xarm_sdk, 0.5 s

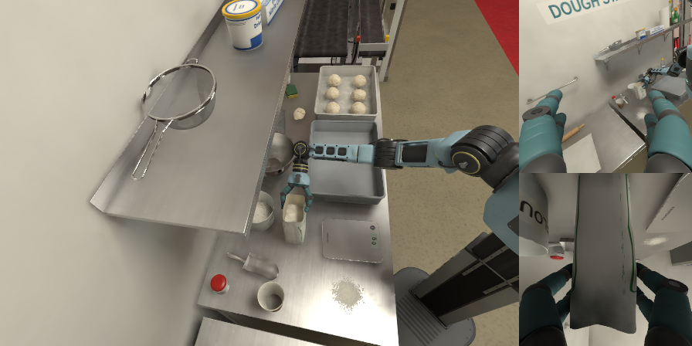R 383 -549 155, 63 60 -50, -69 72 0, 70, tips 18 -45 131, 19 42 131, -19 42 131, -19 -44 132. L 357 355 674, 37 -92 -12, -88 -30 -36, 112, tips 19 66 131, 19 -66 131, -19 -66 131, -19 66 131. Camera 668 -130 1050, -23 -57 -79, -83 54 -14
right.set_servo_cartesian([382.7, -549.0, 154.7, -179.9, 59.8, -136.3])
right.set_gripper_position(536)
right.move_thumb(18.5, -44.6, 131.0)
right.move_index(18.6, 42.0, 131.4)
right.move_middle(-18.6, 42.4, 131.5)
right.move_ring(-18.6, -44.2, 131.5)
left.set_servo_cartesian([357.4, 354.7, 673.7, -108.4, -67.9, -141.2])
left.set_gripper_position(850)
left.move_thumb(18.6, 66.1, 131.0)
left.move_index(18.6, -66.2, 131.0)
left.move_middle(-18.6, -66.2, 131.0)
left.move_ring(-18.6, 66.2, 131.0)

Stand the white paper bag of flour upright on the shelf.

right.set_servo_cartesian([382.8, -550.3, 202.4, -179.9, 59.8, -136.3])
right.set_gripper_position(421)
right.move_thumb(18.5, -22.6, 128.8)
right.move_index(18.6, 8.5, 125.1)
right.move_middle(-18.6, 8.9, 125.1)
right.move_ring(-18.6, -10.9, 126.2)
left.set_servo_cartesian([357.4, 353.0, 674.0, -108.2, -67.9, -141.4])
